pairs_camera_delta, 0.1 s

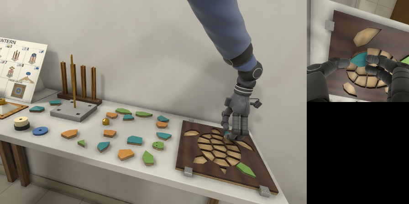R 305 130 715, -12 91 39, -3 39 -92, 39, tips 0 -31 159, 15 30 160, -15 30 160. Base. Camera 409, 11 -91 -39

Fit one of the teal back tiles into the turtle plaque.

position x=+0 y=+4 z=+2 rotation rx=+0.2 ry=+0.2 rz=-0.3 grip=-15 thumb thumb_x=+0 thumb_y=+4 thumb_z=-2 index index_x=+0 index_y=-2 index_z=-1 middle middle_x=+0 middle_y=-3 middle_z=+0 | base forward=+0 left=+0 turn_left=+0.0
